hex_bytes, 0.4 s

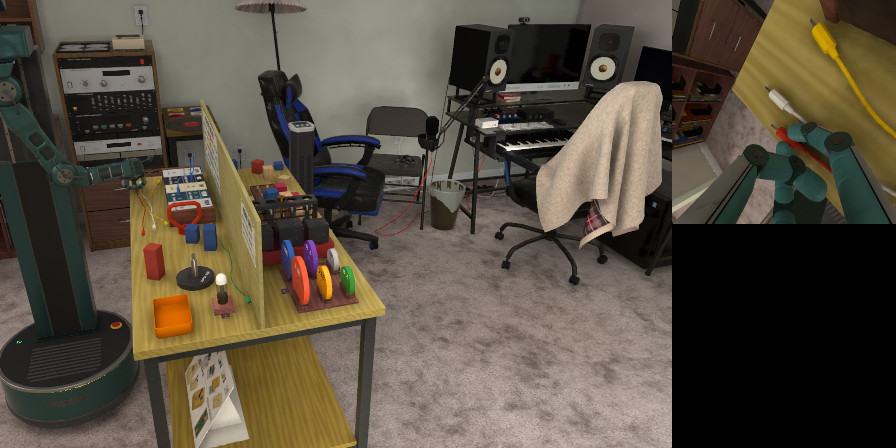R -846 954 2232, -22 82 53, 32 57 -76, 21, tips 0 29 104, 12 7 153, -12 7 152. Base. Camera 1792, 1 45 89, 100 -3 0

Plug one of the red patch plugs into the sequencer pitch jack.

800800800800800800F788008028117D37E67CD8267E67CD800800800
